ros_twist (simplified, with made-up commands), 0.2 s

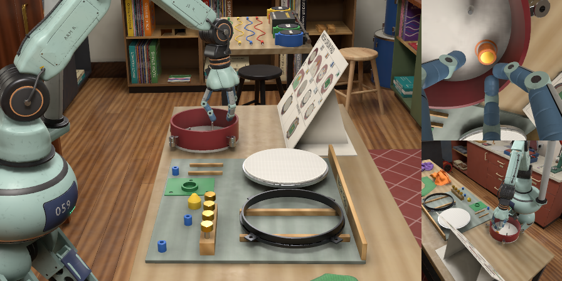R 363 409 931, 11 3 -99, 95 29 11, 25, tips 0 -42 147, 9 5 147, -9 5 147. Base. Camera 938 -1162 1538, -34 86 -38, 93 36 -3

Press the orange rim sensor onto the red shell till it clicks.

twist: {linear: {x: -0.004, y: -0.003, z: -0.036}, angular: {x: 0.02, y: -0.01, z: 0.00}}
gripper: {position: 0.022}
thumb: {thumb_x: 0.000, thumb_y: 0.018, thumb_z: 0.000}
index: {index_x: 0.000, index_y: 0.000, index_z: 0.000}
middle: {middle_x: 0.000, middle_y: 0.000, middle_z: 0.000}
cmd_vel: {linear: {x: 0.000, y: 0.000}, angular: {z: 0.00}}
